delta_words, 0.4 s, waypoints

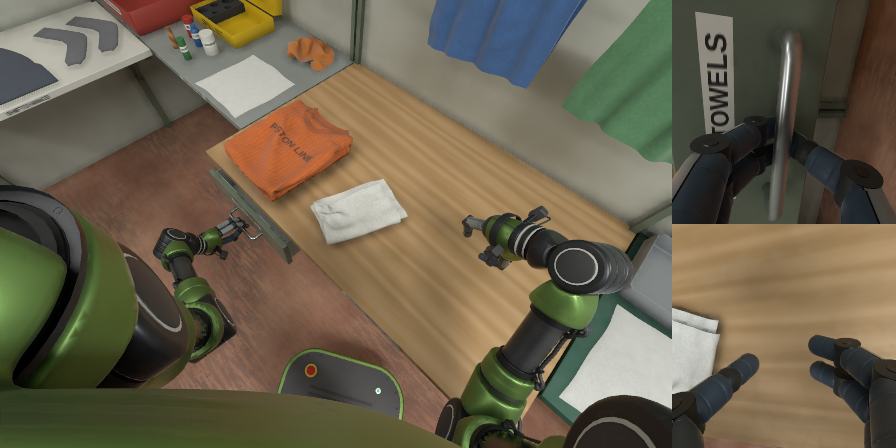R 306 576 282, 2 93 36, 66 26 -71, 39, tips 0 -28 145, 12 27 146, -12 28 147. L -313 876 496, 71 25 66, -18 97 -18, 0, tips 0 3 143, 12 -2 145, -12 -2 145. Base. Head 15 60. Camera 1557, 0 87 50, 100 0 0

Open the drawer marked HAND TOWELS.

R near 1 open 1t500500500i500500500m500500500 L left 119 up 2 near 109 tipaway 0t500484490i500513494m500511494 E500500
